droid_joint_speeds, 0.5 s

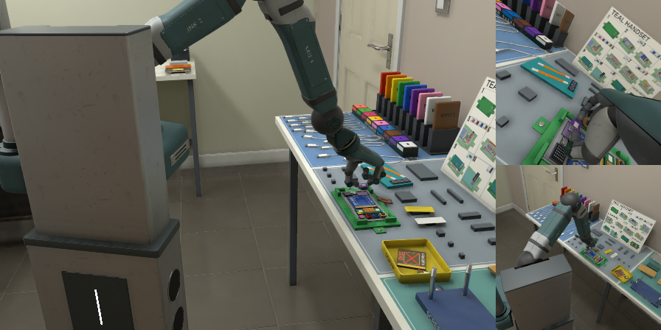R joints 63 50 109 -16 11, 338 -491 31, 11 4 -99, 32 -95 0, 12, tips 16 27 108, 19 63 108, 7 45 62. Torso joints 678. Base. Camera -829 -454 573, 90 21 -38, 21 -98 -3

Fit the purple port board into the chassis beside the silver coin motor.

[0.00, 0.04, -0.01, -0.03, 0.03, 1.00, 0.000, 0.000, 0.000, 0.000, 0.000, 0.000, 0.000, 0.000, 0.000, 0.000, 0.000, 0.000, -0.002]
